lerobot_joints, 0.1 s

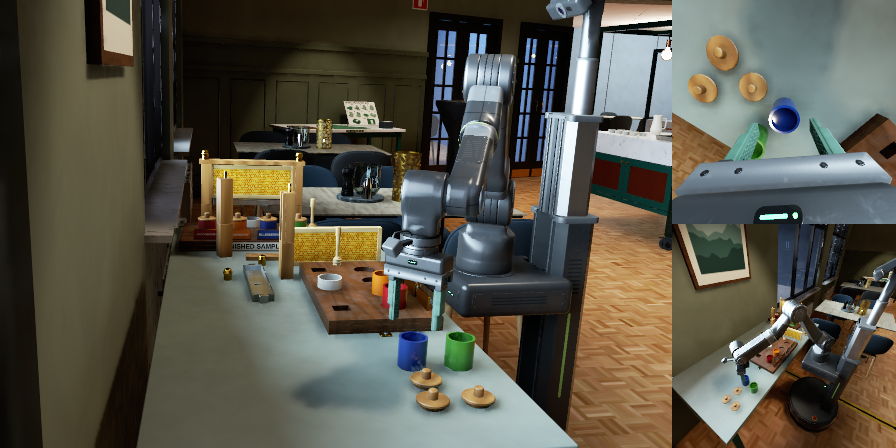R joints -60 52 62 0 66 16, 428 503 93, 0 0 -100, 69 -72 0, 72. Torso joints 448. Base. Camera 820 1559 503, -22 -95 -22, -98 21 4
{"j1.pos": -59.9, "j2.pos": 52.3, "j3.pos": 61.8, "j4.pos": -0.1, "j5.pos": 65.9, "j6.pos": 16.1, "grip.pos": 66, "t1.pos": 447.5, "forward.pos": 0.0, "left.pos": 0.0, "turn_left.pos": 0.0}

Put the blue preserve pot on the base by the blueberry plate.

{"j1.pos": -59.9, "j2.pos": 52.8, "j3.pos": 62.4, "j4.pos": -0.1, "j5.pos": 64.8, "j6.pos": 16.1, "grip.pos": 66, "t1.pos": 447.5, "forward.pos": -0.1, "left.pos": -0.2, "turn_left.pos": 0.0}
